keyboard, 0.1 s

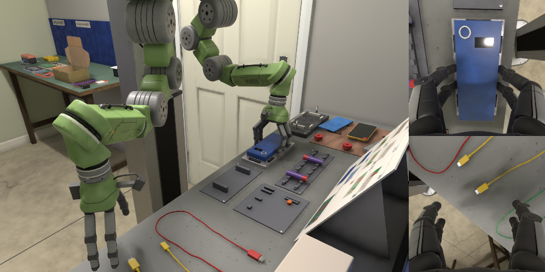R -211 455 473, 3 100 0, 10 0 -100, 126, tips 18 -74 147, 18 74 147, -18 74 147, -18 -74 147. L 222 502 949, -12 98 -13, -75 0 66, 72, tips 19 44 146, 18 -43 147, -18 -43 147, -18 44 146. Base. Camera 537, -1 44 90, 100 3 0

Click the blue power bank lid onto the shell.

L> r1 z4 thumb 0 2 0 index 0 -3 0 middle 0 -3 0 ring 0 2 0
